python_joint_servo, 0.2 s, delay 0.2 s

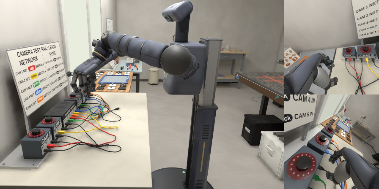R joints 95 9 -119 64 -99 98 -33, 626 -165 96, 8 -5 -100, -4 -100 5, 33, tips 13 23 124, 23 71 125, 8 71 125, -10 42 61, -22 41 54. L joints 130 72 -113 120 -109 87 -98, 496 361 301, 5 -6 -100, -82 -58 0, 33, tips 15 -22 124, 23 -71 125, 6 -71 125, -10 -40 66, -21 -39 59. Torso joints 678. Base. Camera 280 1161 544, -2 -95 -31, -100 1 1
right.servo_j([1.656, 0.157, -2.070, 1.109, -1.724, 1.709, -0.572])
right.gripper.move(0.033)
right.move_thumb(0.013, 0.023, 0.124)
right.move_index(0.023, 0.071, 0.125)
right.move_middle(0.008, 0.071, 0.125)
right.move_ring(-0.010, 0.042, 0.061)
right.move_little(-0.022, 0.041, 0.054)
left.servo_j([2.265, 1.257, -1.974, 2.090, -1.896, 1.525, -1.718])
left.gripper.move(0.033)
left.move_thumb(0.015, -0.022, 0.124)
left.move_index(0.023, -0.071, 0.125)
left.move_middle(0.006, -0.071, 0.125)
left.move_ring(-0.010, -0.040, 0.066)
left.move_little(-0.021, -0.039, 0.059)
torso.move(0.678)
base.move(0.000, 0.000, 0.000)

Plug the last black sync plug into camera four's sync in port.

right.servo_j([1.660, 0.191, -1.993, 1.162, -1.531, 1.895, -0.206])
right.gripper.move(0.034)
right.move_thumb(0.014, 0.022, 0.124)
right.move_index(0.023, 0.072, 0.125)
right.move_middle(0.007, 0.071, 0.125)
right.move_ring(-0.010, 0.040, 0.065)
right.move_little(-0.021, 0.039, 0.059)
left.servo_j([2.265, 1.257, -1.974, 2.089, -1.896, 1.525, -1.719])
left.move_thumb(0.015, -0.022, 0.125)
left.move_index(0.024, -0.070, 0.125)
left.move_little(-0.021, -0.040, 0.058)
